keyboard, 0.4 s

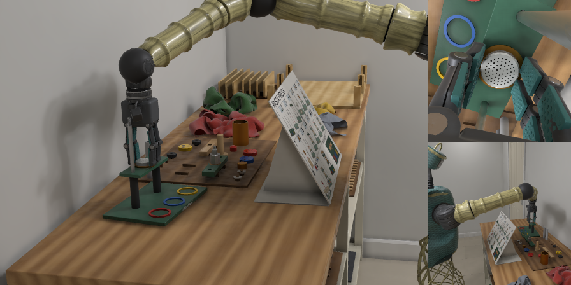R -195 516 1703, 2 100 -1, -95 2 30, 44. Base. Camera 643, -1 27 96, 100 4 0

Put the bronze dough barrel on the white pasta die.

> z13
